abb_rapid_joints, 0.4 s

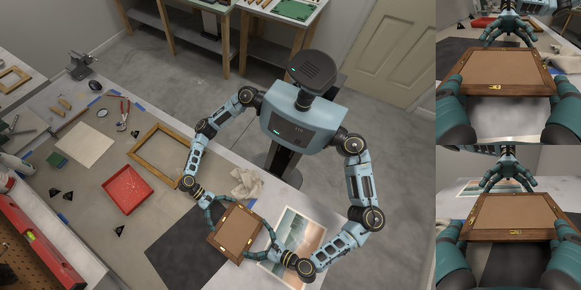R joints 47 33 -45 74 113 -69 16, 549 -56 52, 1 91 -41, 100 -1 0, 112, tips 18 -78 124, 19 78 124, -19 79 123, -19 -78 123. L joints 59 44 -65 71 134 -67 4, 550 110 52, -1 -91 -41, -100 1 0, 112, tips 19 78 124, 19 -78 124, -19 -79 123, -19 78 123. Torso joints 656. Base. Camera 704 93 1047, -38 -34 -86, -59 81 -6
T_ROB_R: MoveAbsJ [46.7,32.8,-44.8,74.4,113.1,-69.0,15.9], vmax, fine, tool0;
T_ROB_R: g_MoveTo 111.7;
T_ROB_R: Set_thumb [18.4,-77.7,123.8];
T_ROB_R: Set_index [18.6,77.9,124.0];
T_ROB_R: Set_middle [-18.6,78.7,123.4];
T_ROB_R: Set_ring [-18.6,-78.4,123.4];
T_ROB_L: MoveAbsJ [58.7,43.7,-65.2,71.1,134.4,-66.7,4.4], vmax, fine, tool0;
T_ROB_L: g_MoveTo 111.7;
T_ROB_L: Set_thumb [18.6,77.8,124.0];
T_ROB_L: Set_index [18.6,-78.2,123.9];
T_ROB_L: Set_middle [-18.6,-78.8,123.4];
T_ROB_L: Set_ring [-18.6,78.4,123.5];
Set_torso [655.6];
Set_base [0.0,0.0,0.0];

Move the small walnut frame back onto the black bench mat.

T_ROB_R: MoveAbsJ [48.1,36.3,-43.2,68.7,117.9,-74.9,10.1], vmax, fine, tool0;
T_ROB_R: Set_thumb [18.4,-77.8,123.8];
T_ROB_R: Set_index [18.6,78.3,124.0];
T_ROB_R: Set_middle [-18.6,67.2,129.2];
T_ROB_R: Set_ring [-18.6,-65.2,130.2];
T_ROB_L: MoveAbsJ [60.6,35.3,-66.9,69.5,131.3,-61.2,8.6], vmax, fine, tool0;
T_ROB_L: Set_thumb [18.5,78.5,124.0];
T_ROB_L: Set_index [18.6,-78.3,124.0];
T_ROB_L: Set_middle [-18.6,-66.2,129.4];
T_ROB_L: Set_ring [-18.6,64.9,129.6];
Set_torso [656.7];
Set_base [0.2,0.0,0.0];
